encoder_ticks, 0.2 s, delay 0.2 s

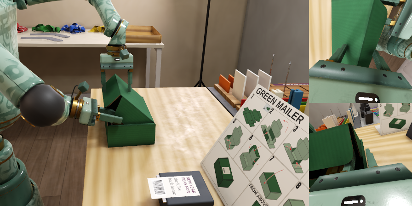R joints 61 33 -111 118 8 -113 145, 461 -120 107, 96 0 -28, 0 -100 1, 32. L joints 107 9 -117 88 124 -70 3, 467 -4 165, 0 -10 -100, -100 -1 0, 78. Torso joints 360. Base. Camera 390 -1024 542, 19 90 -39, 98 -19 4
2741,2423,784,3385,2140,763,3702,32,3267,2147,714,3055,3458,1247,2086,78,360,0,0,2048

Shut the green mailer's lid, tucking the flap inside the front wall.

2790,2551,652,3552,1964,863,3650,32,3258,2142,707,3041,3427,1262,2089,65,358,0,0,2048
